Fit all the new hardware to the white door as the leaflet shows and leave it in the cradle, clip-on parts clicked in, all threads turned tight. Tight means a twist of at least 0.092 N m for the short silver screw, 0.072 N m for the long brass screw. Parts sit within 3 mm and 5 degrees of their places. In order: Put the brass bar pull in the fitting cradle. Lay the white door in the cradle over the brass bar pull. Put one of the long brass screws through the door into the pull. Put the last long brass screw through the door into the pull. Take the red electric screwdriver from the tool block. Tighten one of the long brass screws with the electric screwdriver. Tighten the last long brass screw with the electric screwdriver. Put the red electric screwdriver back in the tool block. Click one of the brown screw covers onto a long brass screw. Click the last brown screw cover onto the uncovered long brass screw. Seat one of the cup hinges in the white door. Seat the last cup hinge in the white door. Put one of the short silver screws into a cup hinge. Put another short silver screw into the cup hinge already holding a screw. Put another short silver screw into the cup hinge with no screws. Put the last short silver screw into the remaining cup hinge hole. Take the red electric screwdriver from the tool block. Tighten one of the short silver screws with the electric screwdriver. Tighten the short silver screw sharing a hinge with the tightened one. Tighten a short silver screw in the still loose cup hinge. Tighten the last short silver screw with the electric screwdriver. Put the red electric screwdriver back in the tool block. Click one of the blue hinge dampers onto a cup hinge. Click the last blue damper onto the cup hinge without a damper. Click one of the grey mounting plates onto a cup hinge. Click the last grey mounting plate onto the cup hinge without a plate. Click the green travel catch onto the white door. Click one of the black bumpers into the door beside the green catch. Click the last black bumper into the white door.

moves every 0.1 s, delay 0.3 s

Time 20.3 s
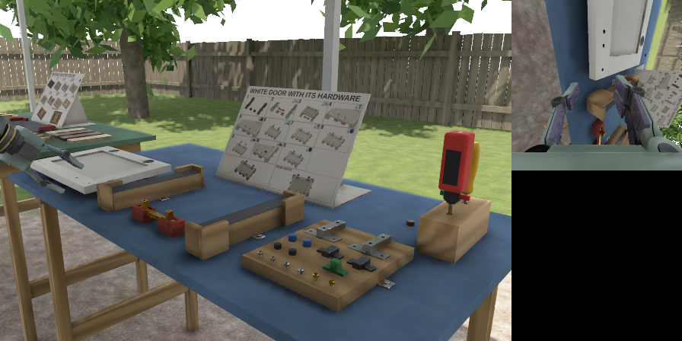C515 R383574506557560557542420543059e262550448

R463509539513500487500
R464509538513500487500
R467508535512499488500
R474506527509499490500
R483504518506500493500
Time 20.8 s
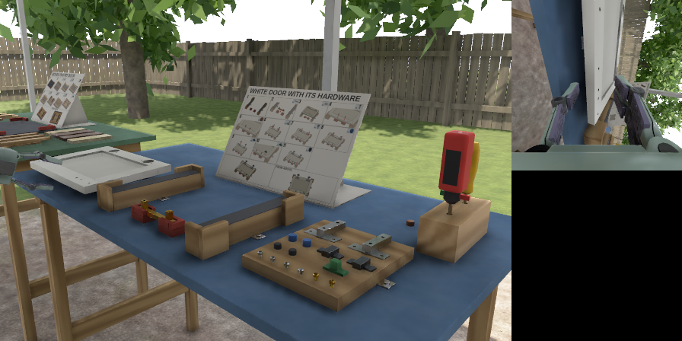C515 R363579527568529568520404520059e252567428

R492502509503500497500
hold
R500500500
hold
hold
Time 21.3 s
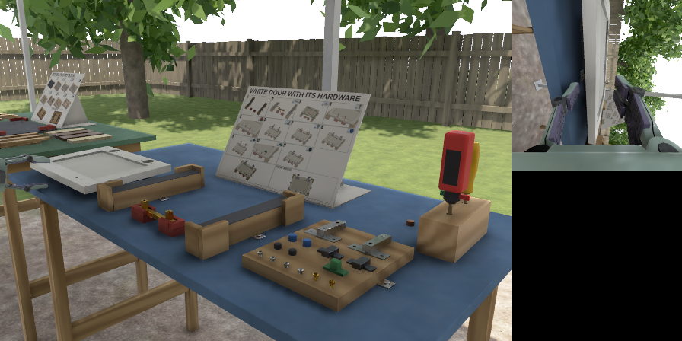C515 R355581535570515570510401511059e251567426

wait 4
R505501505
R511502510
R514501512
R514500512501500500500
R513500513
